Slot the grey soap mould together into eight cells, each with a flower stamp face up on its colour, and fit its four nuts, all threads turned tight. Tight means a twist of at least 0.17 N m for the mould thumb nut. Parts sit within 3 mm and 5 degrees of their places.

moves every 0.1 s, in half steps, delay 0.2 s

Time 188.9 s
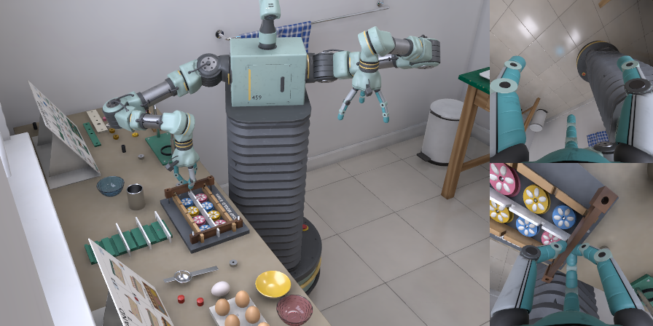C535 R448783630504600495450506587004t500484646i504505645m493505645e384732667 L594712634500600500408500461142t500582647i571459647m429459647e648678672

R499512501i480486484
R499510501
hold
R499496501
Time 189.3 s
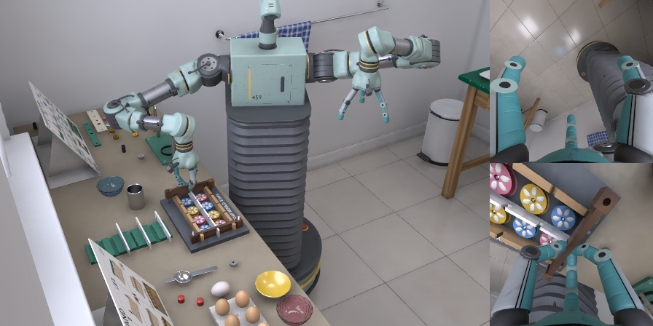C535 R448785630504600495450506587004t500484646i504505645m493505645e385733668 L594712634500600500408500461142t500582647i571459647m429459647e648678672

hold
hold
hold
hold
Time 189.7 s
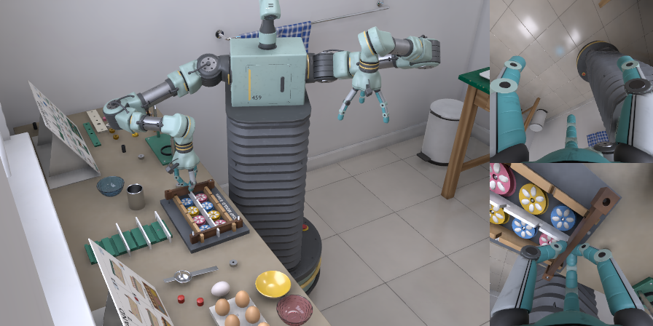C535 R448786630504600495450506586004t500484646i504505645m493505645e385733668 L594712634500600500408500461142t500582647i571459647m429459647e648678672

hold
R500494500t500512495i487491491m513492492
Rt500502499i498498499m502499499
R500492500t500499500i501501500m499501500
R499492501t500498500i502501500m498501500
R499488501t500497499i503501499m497501499
R499482501t500494500i508503500m493503500
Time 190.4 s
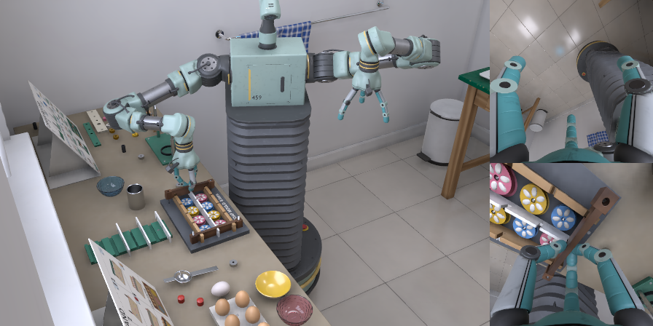C535 R448785630504600495450506587007t500483647i505506646m492506646e385733667 L594712634500600500408500461142t500582647i571459647m429459647e648678672

R500476497t500485500i521510500m485508501
R499474490t500488500m484508501
R496480479503502500500t500493500i514507501m488507501
R494488470504504502500
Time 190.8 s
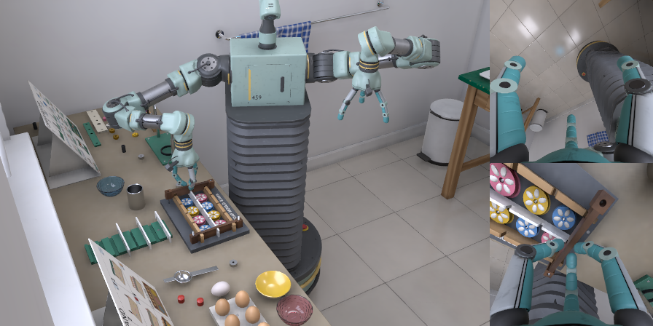C535 R447782630504600494450507586022t500476647i513509646m486509645e384731667 L594712634500600500408500461142t500582647i571459647m429459647e648678672

R494494470
R494496476503504503500i501500500
R495496486m499500500
hold
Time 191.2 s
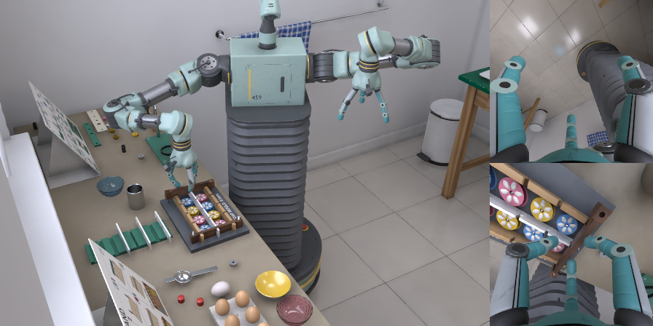C535 R446780625503600497452504587045t500469647i526516647m474515646e386731664 L594712634500600500408500461142t500582647i571459647m429459647e648678672

hold
hold
R500500503
R501504501
R501508501
